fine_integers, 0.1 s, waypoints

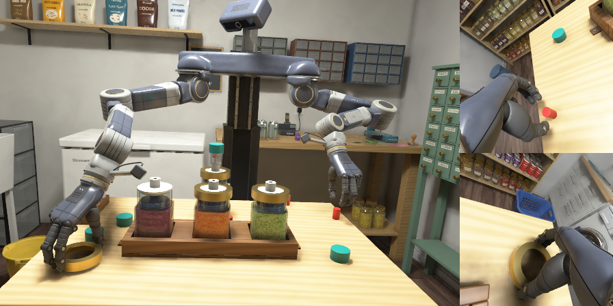R 666 -397 843, 0 0 -100, 87 -50 0, 83, tips 15 -4 125, 24 93 125, 6 94 125, -10 42 56, -22 42 51. L 397 259 884, -1 -1 -100, -97 -24 1, 40, tips 15 -19 124, 23 -74 126, 6 -75 125, -10 -40 66, -21 -39 59. Base. Camera 1277 -132 1187, -98 6 -19, 5 100 5
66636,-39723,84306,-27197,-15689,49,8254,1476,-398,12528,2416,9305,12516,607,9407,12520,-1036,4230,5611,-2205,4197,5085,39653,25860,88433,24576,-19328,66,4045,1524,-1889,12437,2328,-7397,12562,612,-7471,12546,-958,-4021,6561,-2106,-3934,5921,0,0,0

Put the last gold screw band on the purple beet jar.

66636,-39723,86306,-26408,-16973,65,6777,1594,2777,12665,2304,7431,12518,609,7833,12415,-1060,4252,5595,-2167,4198,5068,39634,25881,88496,24578,-19329,69,4053,1518,-1914,12436,2332,-7457,12565,615,-7492,12548,-960,-4021,6517,-2177,-3942,5875,46,-35,-3
